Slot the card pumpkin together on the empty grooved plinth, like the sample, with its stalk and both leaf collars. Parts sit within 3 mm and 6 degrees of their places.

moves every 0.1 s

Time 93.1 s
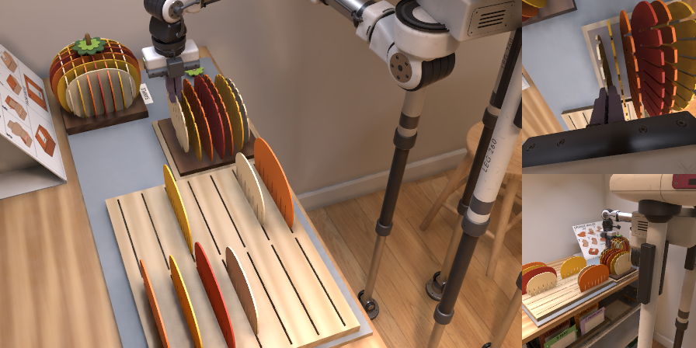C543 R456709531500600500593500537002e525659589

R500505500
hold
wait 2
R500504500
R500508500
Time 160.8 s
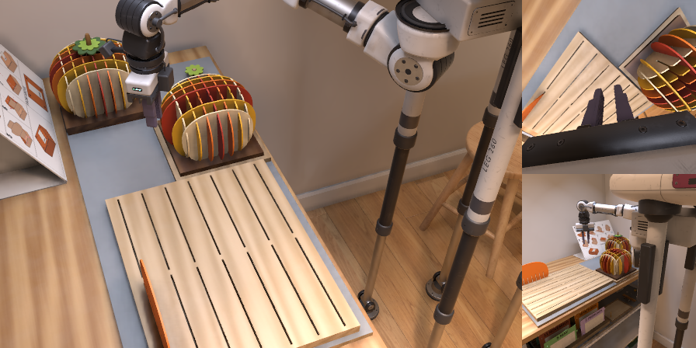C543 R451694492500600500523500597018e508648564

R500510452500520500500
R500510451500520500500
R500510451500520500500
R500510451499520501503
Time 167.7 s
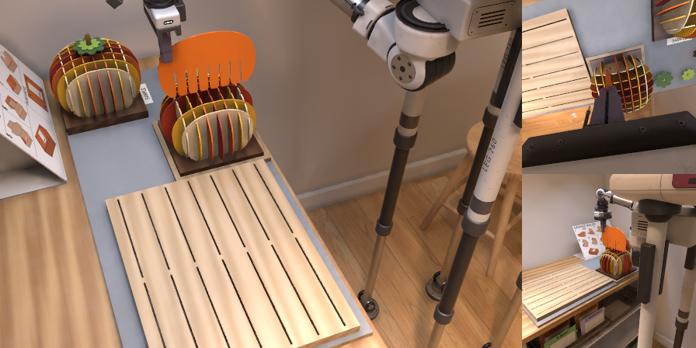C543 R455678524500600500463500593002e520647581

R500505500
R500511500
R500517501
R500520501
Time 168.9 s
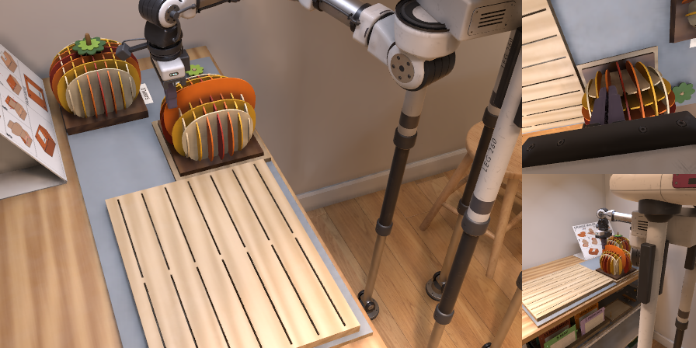C543 R455708524500600500463500593002e520662586

R500525500
R500517500500499500500
R501508500
R501503500
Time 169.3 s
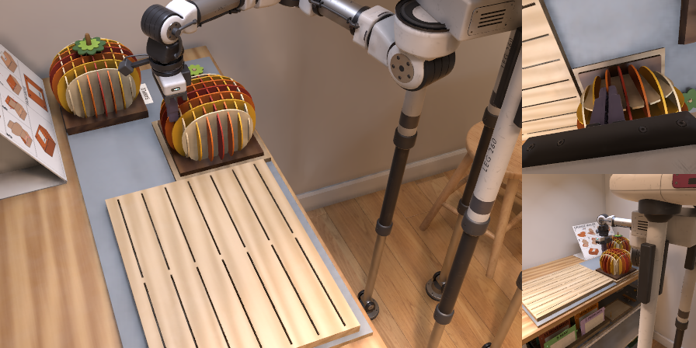C543 R455716524500600500462500593002e521666586

R500501500
hold
hold
R500501500500500500511
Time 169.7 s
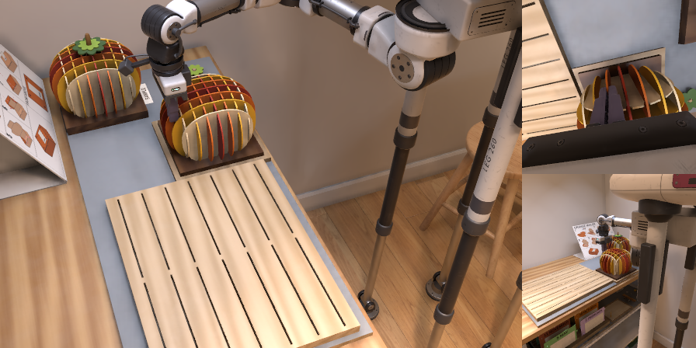C543 R455716524500600500462500593002e520666586

hold
hold
hold
hold
hold
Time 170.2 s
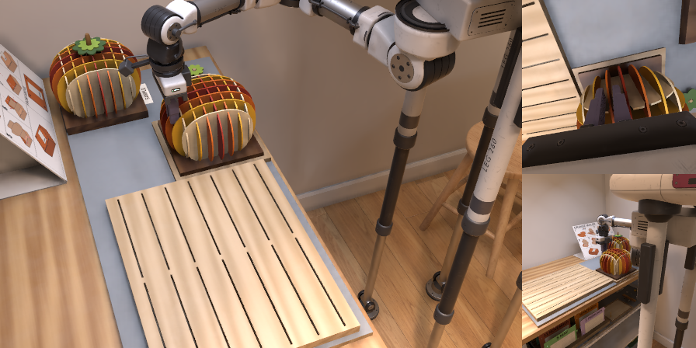C543 R455716524500600500462500593013e521666586

R500487500
R500474500
R499457501500501500500
R499451504500503500503
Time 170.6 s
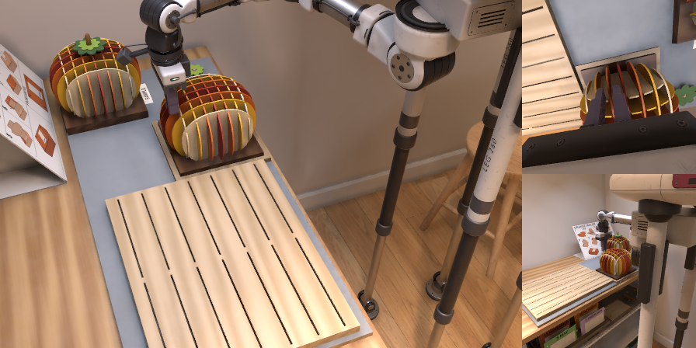C543 R455707524500600500463500593013e520662586

R497457515500508500500
R495471527500514500506
R492487535500519500500
R492496537500520500508
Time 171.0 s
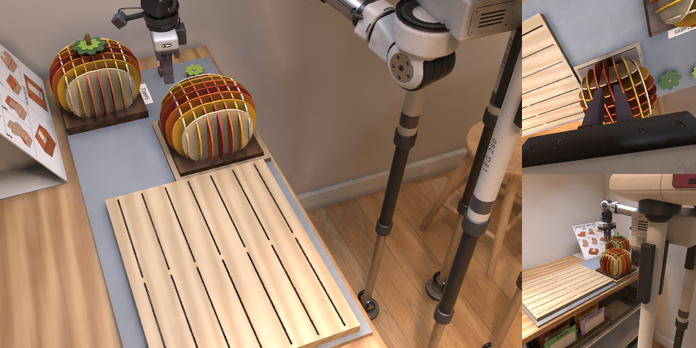C543 R453694533500600500479500598019e523655587

R492502537500520500500
R492503538500520500503
R492503538500520500500
R492503537500520500503
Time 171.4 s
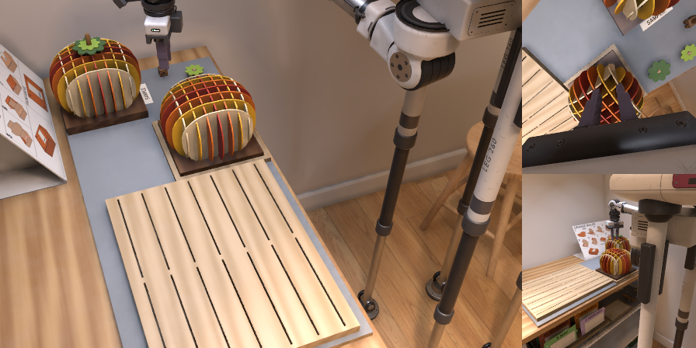C543 R449695548500600499506501600024e528655590

R492502537501520500500
R493502537501520500503
R493502538501520500500
R492502537500520500503
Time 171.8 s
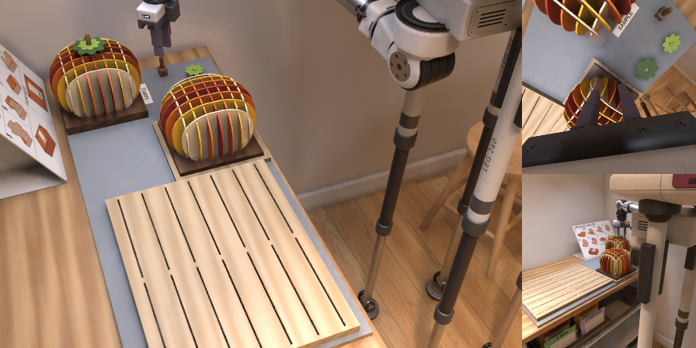C543 R446695560500600500530500595030e530655592

R492502537500520500500
R492503537500520501503
R492503537500520501500
R492502537500520500500
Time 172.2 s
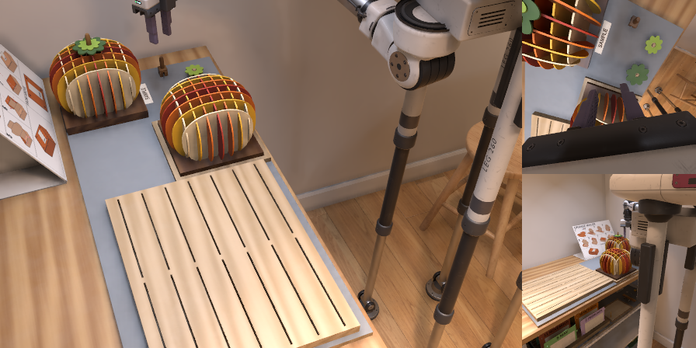C543 R442697577499600499558501581036e531655593

R492502537501520500500
R492502537501520500505
R493502537501520500500
R492503537500520500503
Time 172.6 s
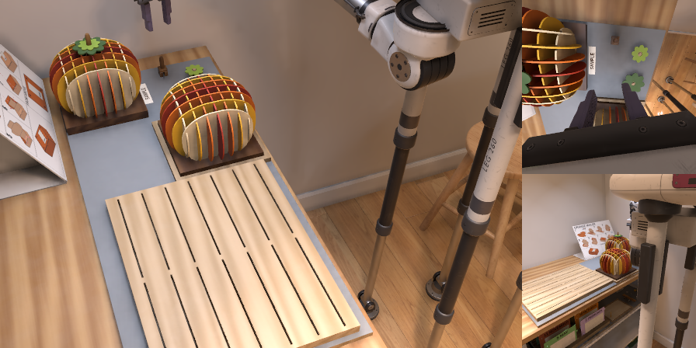C543 R439697592500600500578500562041e528655591

R492507537500520500500
R493514535501519500500
R495530526501514500500
R496545515501509501500
